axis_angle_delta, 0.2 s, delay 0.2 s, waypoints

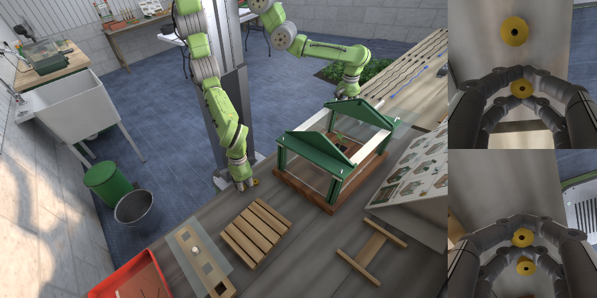R 367 -311 25, 0 0 -100, -96 29 0, 0, tips 19 -4 146, 18 4 145, -18 2 145, -18 -4 145. L 375 333 26, 0 0 -100, -99 13 0, 0, tips 18 6 146, 18 -5 146, -18 -6 146, -18 6 146. Base. Camera 751 -569 661, -64 36 -68, 61 77 -17

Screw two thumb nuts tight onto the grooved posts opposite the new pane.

right position: -0.1 0.0 2.0; rotation: 0.38 -0.17 -0.91 0.8; gripper: 0.0; thumb: -0.1 0.7 -0.4; index: 0.0 -1.2 -0.6; middle: 0.0 -1.1 -0.5; ring: 0.0 1.1 -0.5
left position: -0.1 -0.1 1.9; rotation: -0.18 -0.50 -0.85 0.6; gripper: 0.1; thumb: 0.0 -1.0 -0.5; index: 0.0 1.3 -0.6; middle: 0.0 1.3 -0.7; ring: 0.0 -1.4 -0.7
base: 0.0 0.1 0.0
